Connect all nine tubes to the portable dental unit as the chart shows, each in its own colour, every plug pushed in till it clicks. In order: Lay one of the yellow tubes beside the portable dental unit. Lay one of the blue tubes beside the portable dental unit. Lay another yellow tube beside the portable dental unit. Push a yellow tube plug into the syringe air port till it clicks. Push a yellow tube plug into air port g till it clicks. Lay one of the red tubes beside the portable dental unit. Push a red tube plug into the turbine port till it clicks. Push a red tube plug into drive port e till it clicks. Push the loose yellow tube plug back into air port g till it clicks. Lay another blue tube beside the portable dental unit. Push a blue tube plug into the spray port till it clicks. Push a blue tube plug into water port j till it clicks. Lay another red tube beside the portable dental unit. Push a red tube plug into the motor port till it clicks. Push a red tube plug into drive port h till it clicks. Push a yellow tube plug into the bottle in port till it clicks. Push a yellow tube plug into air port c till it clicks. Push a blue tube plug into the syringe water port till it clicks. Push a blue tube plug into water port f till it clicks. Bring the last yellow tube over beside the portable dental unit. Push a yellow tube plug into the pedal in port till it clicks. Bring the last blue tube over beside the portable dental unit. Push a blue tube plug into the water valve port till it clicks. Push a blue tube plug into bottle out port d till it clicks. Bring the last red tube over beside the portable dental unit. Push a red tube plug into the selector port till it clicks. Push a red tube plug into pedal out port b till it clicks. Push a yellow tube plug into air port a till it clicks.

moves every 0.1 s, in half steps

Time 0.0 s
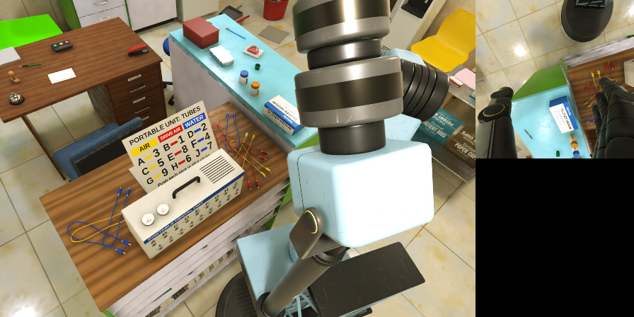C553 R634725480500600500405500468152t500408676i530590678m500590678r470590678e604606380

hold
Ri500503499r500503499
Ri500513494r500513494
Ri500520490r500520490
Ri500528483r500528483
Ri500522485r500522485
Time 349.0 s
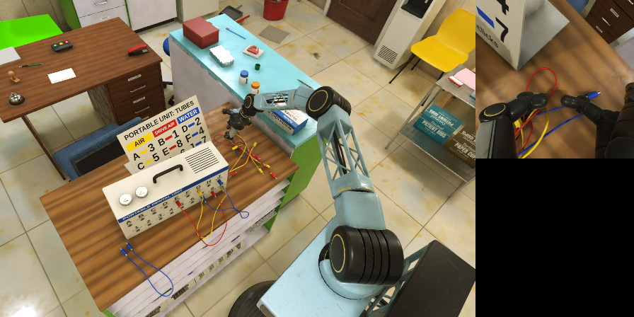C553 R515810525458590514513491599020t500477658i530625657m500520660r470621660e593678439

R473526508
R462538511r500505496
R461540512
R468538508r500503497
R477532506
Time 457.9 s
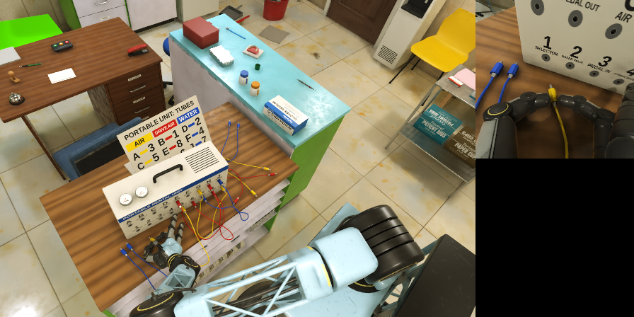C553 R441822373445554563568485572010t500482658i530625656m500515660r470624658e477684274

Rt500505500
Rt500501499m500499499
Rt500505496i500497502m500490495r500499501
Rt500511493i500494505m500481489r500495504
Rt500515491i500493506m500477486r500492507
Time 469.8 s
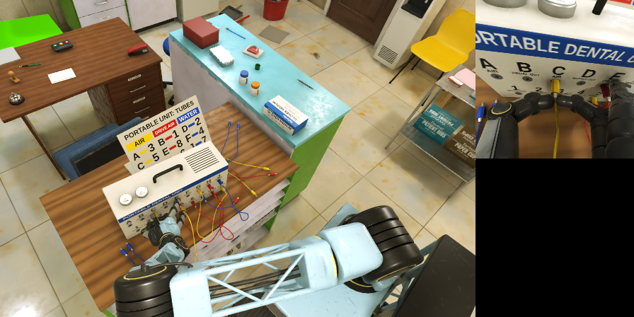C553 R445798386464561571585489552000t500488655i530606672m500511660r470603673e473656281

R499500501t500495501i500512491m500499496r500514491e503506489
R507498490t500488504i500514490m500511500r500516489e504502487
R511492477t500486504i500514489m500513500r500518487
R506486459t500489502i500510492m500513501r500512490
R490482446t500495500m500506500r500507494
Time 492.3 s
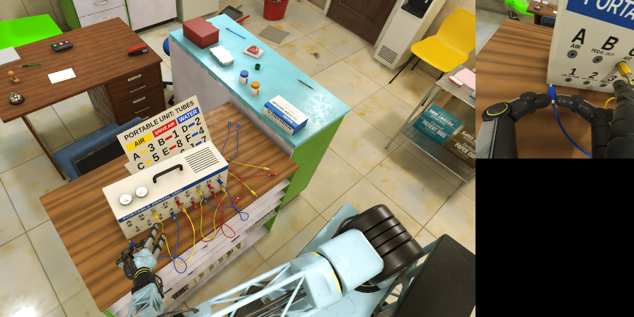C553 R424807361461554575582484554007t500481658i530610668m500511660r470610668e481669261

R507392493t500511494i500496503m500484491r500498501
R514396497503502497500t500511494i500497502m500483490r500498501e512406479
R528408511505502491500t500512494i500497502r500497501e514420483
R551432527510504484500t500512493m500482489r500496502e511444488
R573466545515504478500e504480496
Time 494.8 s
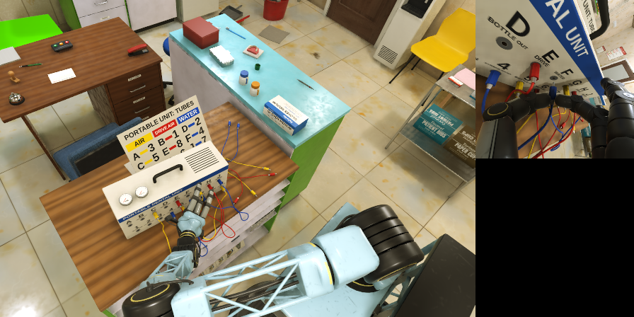C553 R479796404501537593555422530006t500481659i530593677m500510660r470594677e475674277

R499498504493500496500
R499496507489498492500t500509495i500501500m500487493r500501500
R499494507489498492500
R500494506491500495500t500510494m500486492
R500496503494500497500
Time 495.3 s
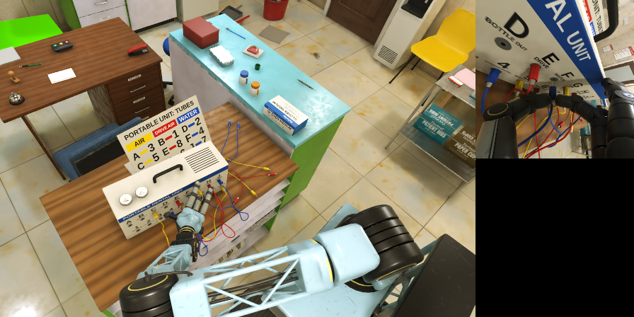C553 R478795405502544590551422537006t500481659i530594677m500510661r470595677e474668280

R500500503496500499500
hold
hold
R500500500t500512493m500484490
Rt500513493m500482489
Rt500513492
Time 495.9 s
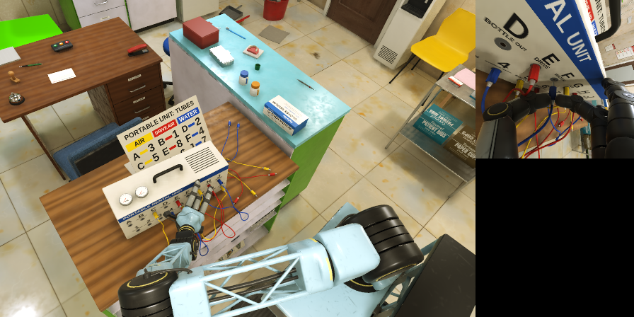C553 R478795405502545589550422538006t500481659i530595677m500510661r470595677e473667281

Rm500481488
Rt500514492
R499500504501504501500
R497500506503506503500
hold
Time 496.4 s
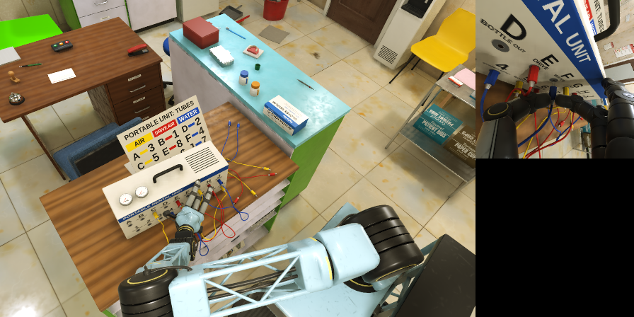C553 R478795406504544590552422536005t500481660i530595677m500510661r470595677e473667282

hold
Rt500516490m500478486
Rt500517489m500476484
Rt500518489m500475483
hold
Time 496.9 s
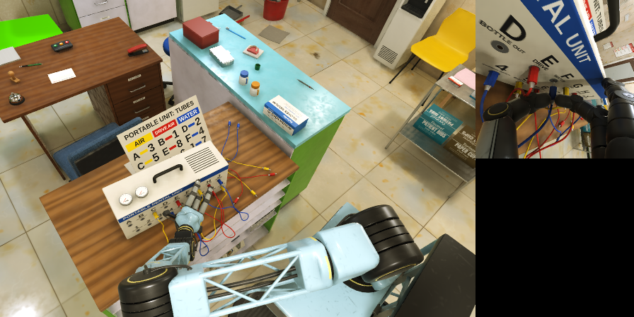C553 R478795406504544590552422536005t500481660i530595677m500510661r470595677e473667283

Rt500519488m500475483
Rm500475483
hold
R499498501
hold
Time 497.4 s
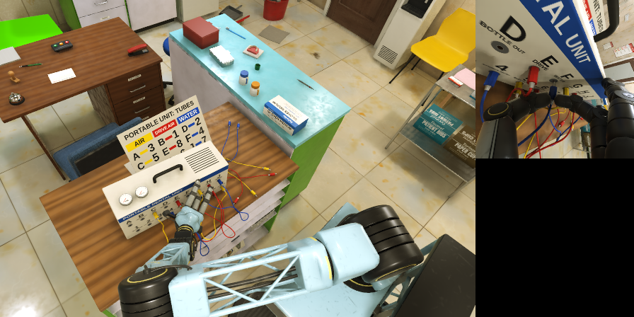C553 R478795406504544590552422536005t500481660i530595677m500509660r470595677e473667283

R500498503497498497500
R501498501496496496500e501496493
R499498501494496497500e503500491
R497498503
R497500503496498499500
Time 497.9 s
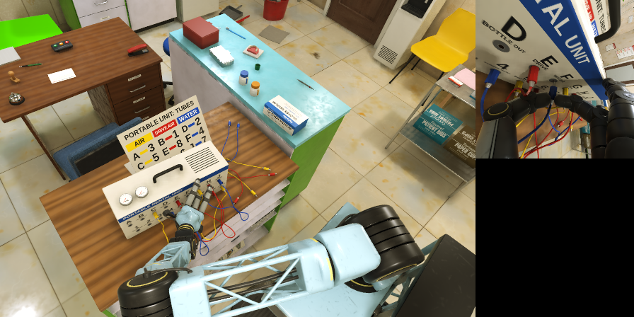C553 R478794406503546589550422539005t500481660i530596676m500509660r470595677e473666281

hold
hold
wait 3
R497502503500496494500
R499502501504496487500
R499504499504496482500
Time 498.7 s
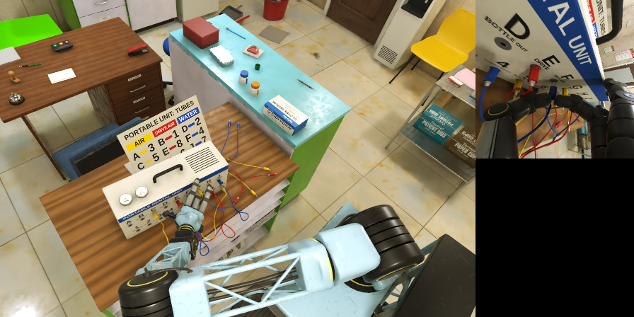C553 R478794406504544590546419538005t500481661i530598675m500509660r470595677e473667282

R497504497504496479500
R499502496505496483500
R500502497504498487500
R500502500501498493500
R499502501501498496500t500518488m500477485
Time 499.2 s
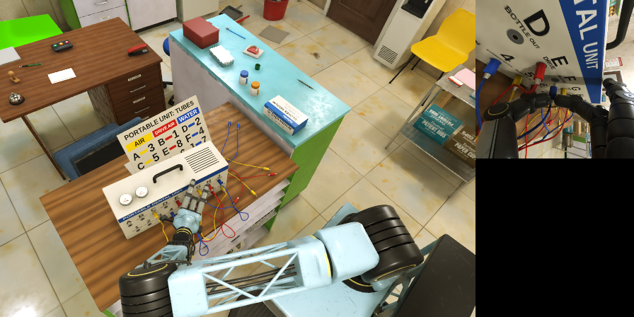C553 R478795405507540591533413536005t500481661i530597675m500509660r470595677e472667285

Rt500520487i500497501m500475483
hold
R500500500
hold
hold
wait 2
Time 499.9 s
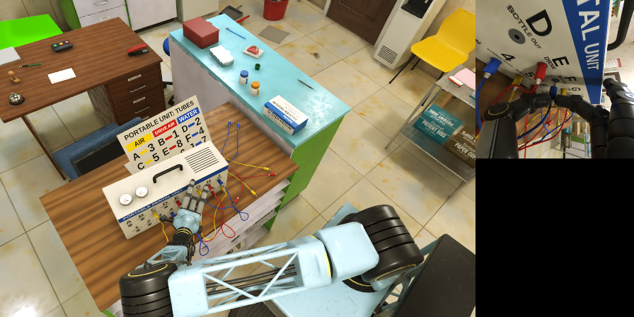C553 R477795405507539592532412535005t500481661i530597675m500509660r470595677e472667285

R501500501497500500500
R503500503496500499500
Rt500518488m500477485r500499500
R501500501t500516490i500496502m500480488
Rt500517489m500478486
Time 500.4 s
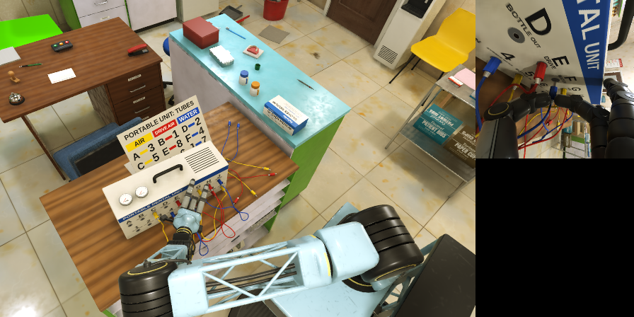C553 R478795405507541591532412536005t500481661i530598675m500509660r470594677e472667285

Rt500519487m500476484
Rt500516490m500480488r500499500
Rt500515490m500481489r500500499
Rt500516489m500480487r500501500
Rt500518488i500497501m500477485
R497500506t500515490i500496502m500481488
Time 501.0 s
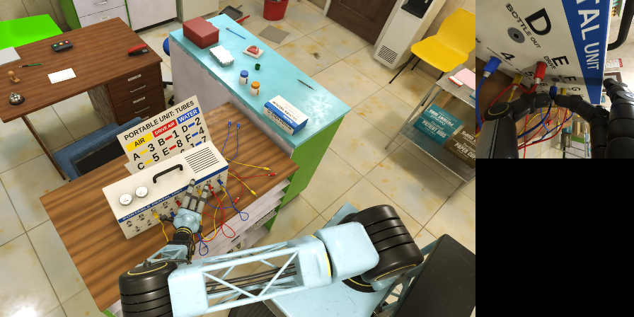C553 R478795405507541591532412536005t500481661i530597675m500509661r470595676e472666285

R496500507
R495500509t500517489i500497502m500479486
R495500509t500518488i500497501m500477485
R496500507t500520487m500475483
R495502509
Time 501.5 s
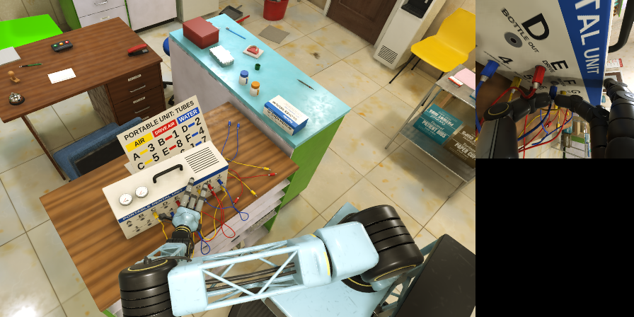C553 R477795407507541591532412536005t500481661i530597675m500509661r470594677e472666287

R495502511
R496500510
hold
R497500506
hold
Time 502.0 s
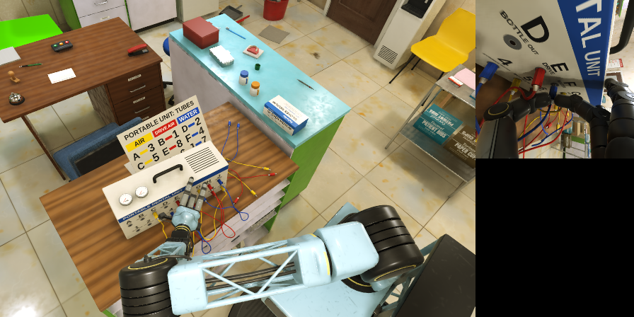C553 R476795407507541591532413537005t500481661i530598674m500509660r470594677e472666288

hold
R499500504
R500500503i500497502r500500499
R501500501t500515490i500503499m500482488r500508496
Rt500507495i500516491m500497496r500520489
Rt500501497i500523485m500507499r500527483
Rt500500497i500522484m500509500r500521485
Rt500499498m500508501r500512490
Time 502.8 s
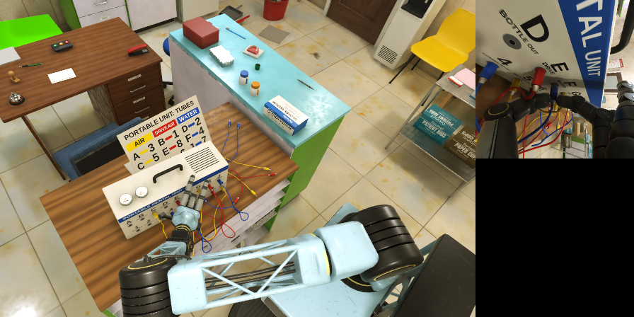C553 R476795408507541591532413537009t500482658i530618662m500514659r470619662e472666288

Rm500504501r500506495
Rt500499499m500501500
R500500500
R501502496503500506500m500499500e505516480
R503502491509500511500
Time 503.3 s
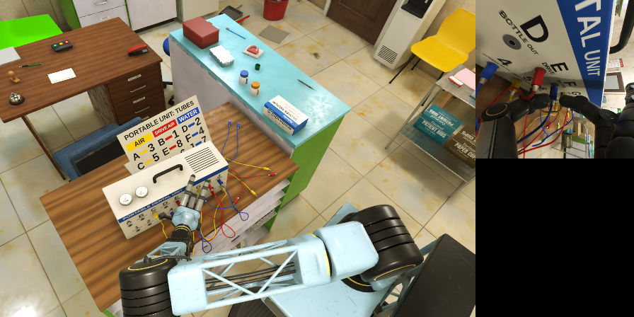C553 R476795407507540591533413536014t500480657i530624657m500518660r470625657e472667286

R507504487514500517500
R507506484515498520500t500501500
R510508490510498515500t500501501
R511508497507500510500
R514512505
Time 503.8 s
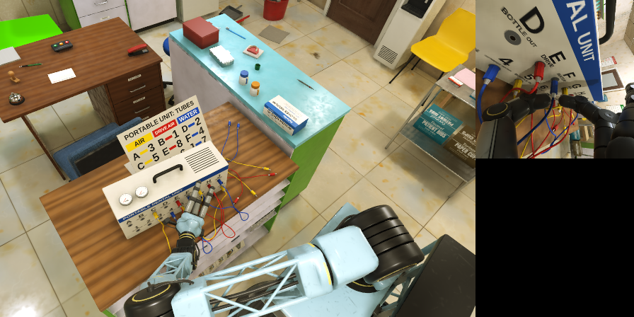C553 R479796405501531595545415527013t500481658i530624657m500517660r470625657e475678277

R516512510501500501500
R510508507
R504502501
hold
Rt500501500m500498500
Rt500501499m500498499
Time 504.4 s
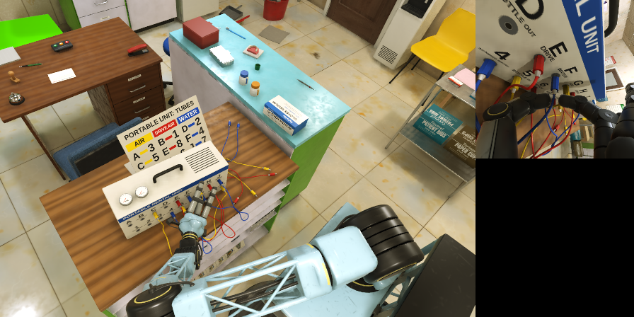C553 R481798406501531595546415527011t500481658i530624657m500516660r470625657e476680277

Rt500506497i500497503m500491495r500497503
Rt500503500i500501500m500498500r500499500
Rt500504499i500498502m500494498r500498501
Rt500499501i500501499m500502502r500502498
R499500501t500500501m500502502
